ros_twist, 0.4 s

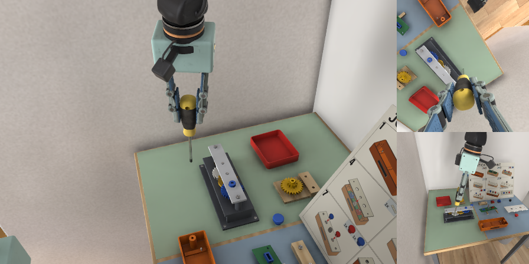R 445 279 248, -1 18 -98, -94 33 7, 31. Base. Camera 362 -263 652, 14 76 -64, 97 -24 -7

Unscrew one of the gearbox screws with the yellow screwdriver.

twist: {linear: {x: 0.044, y: 0.035, z: 0.022}, angular: {x: -0.10, y: 0.28, z: -1.88}}
gripper: {position: 0.026}
cmd_vel: {linear: {x: 0.000, y: 0.000}, angular: {z: 0.000}}
